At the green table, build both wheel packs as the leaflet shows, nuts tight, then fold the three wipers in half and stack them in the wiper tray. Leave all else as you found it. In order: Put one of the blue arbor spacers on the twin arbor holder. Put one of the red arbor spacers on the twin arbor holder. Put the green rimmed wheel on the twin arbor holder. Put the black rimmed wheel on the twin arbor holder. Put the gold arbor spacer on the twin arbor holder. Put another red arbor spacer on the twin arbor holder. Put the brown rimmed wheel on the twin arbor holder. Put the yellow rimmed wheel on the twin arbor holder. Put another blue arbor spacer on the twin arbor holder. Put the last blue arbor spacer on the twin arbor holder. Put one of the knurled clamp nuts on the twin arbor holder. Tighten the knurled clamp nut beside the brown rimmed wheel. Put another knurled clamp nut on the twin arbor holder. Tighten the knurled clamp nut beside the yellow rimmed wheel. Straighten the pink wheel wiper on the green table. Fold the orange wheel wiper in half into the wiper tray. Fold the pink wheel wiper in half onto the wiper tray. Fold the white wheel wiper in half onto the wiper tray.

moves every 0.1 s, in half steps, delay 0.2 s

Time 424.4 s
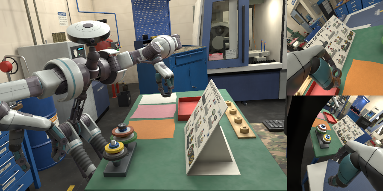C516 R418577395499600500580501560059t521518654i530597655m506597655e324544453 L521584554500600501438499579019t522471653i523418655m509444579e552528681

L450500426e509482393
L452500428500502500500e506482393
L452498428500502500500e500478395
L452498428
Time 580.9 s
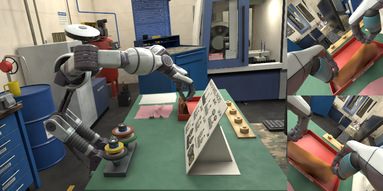C516 R553604583499600500600501499000t521551651i529570653m506568653e431523524 L554601631500600500406500534000t522446651i530430655m506433652e501549753

R517516496 L520518496
R517516499 L520518499
R518516498 L518518498
R517518496 L520518499
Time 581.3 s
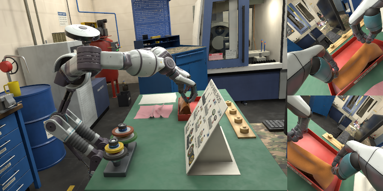C516 R556608583499600500600501499000t521551651i529570653m506568653e434525525 L558605630500600500406500534000t522446651i530430655m506433652e502551752

R517516496 L520518496e501504493
R517516496 L520518496
R515516498 L518518498
R515518498 L518518498
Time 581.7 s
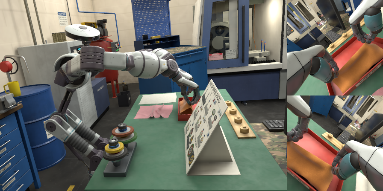C516 R560611582499600500600501499000t521551651i529570653m506568653e437526527 L562608630500600500406500534000t522446651i530430655m506433652e502553750

R517516496 L520518499
R518516498 L518520498
R517516499 L520520499
R515516498 L521518497
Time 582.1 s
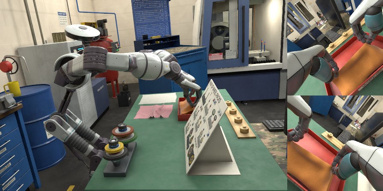C516 R563615582499600500600501499000t521551651i529570653m506568653e440527529 L566612629500600500406500534000t522446651i530430655m506433652e502555748

R517516496 L520518496
R517516496 L518518498
R517516496 L518518498
R515516498 L520518499e501502490
